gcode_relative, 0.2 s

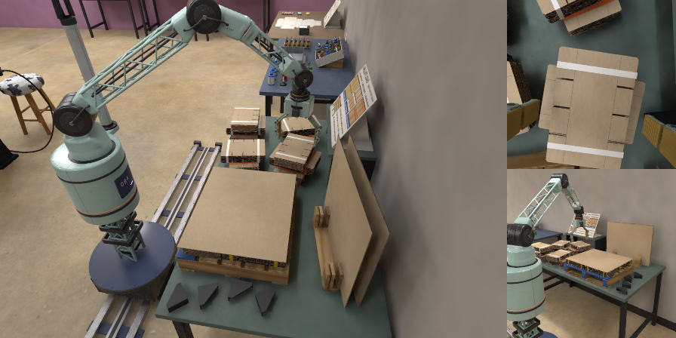R 914 331 196, 0 0 -100, 97 -24 0, 175. Base. Camera 941 -961 1055, -15 76 -63, 98 17 -3

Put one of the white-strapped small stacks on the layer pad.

G91 G1 X0.1 Y-1.2 Z-13.3
